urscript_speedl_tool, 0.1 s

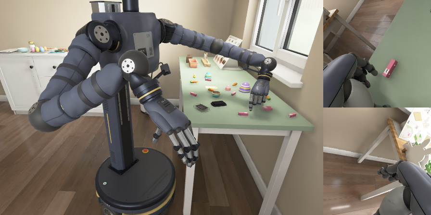R 30 304 393, 0 100 0, 81 0 -59, 96, tips 15 -12 123, 21 106 124, 4 106 125, -13 107 122, -28 104 102. L 468 428 894, 0 100 -1, 58 0 81, 41, tips 15 -8 125, 15 -85 126, 6 -43 74, -10 -40 66, -21 -39 60. Base. Camera 472, 0 44 90, 100 0 0

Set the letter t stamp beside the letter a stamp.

speedl(in_tool([0.000, 0.000, 0.000, 0.00, 0.00, 0.00]), a=5) # right
rq_move(0) # right
set_thumb([0.000, 0.000, 0.000]) # right
set_index([0.000, 0.000, 0.000]) # right
set_middle([0.000, 0.000, 0.000]) # right
set_ring([0.000, 0.000, 0.000]) # right
set_little([0.000, 0.000, 0.000]) # right
speedl(in_tool([0.024, -0.063, -0.002, 0.03, -0.03, 1.27]), a=5) # left
rq_move(145) # left
set_thumb([0.000, 0.000, 0.000]) # left
set_index([0.000, 0.000, 0.000]) # left
set_middle([0.000, 0.000, 0.000]) # left
set_ring([0.000, 0.000, 0.000]) # left
set_little([0.000, 0.000, 0.000]) # left
set_base([0.000, 0.000, 0.00])
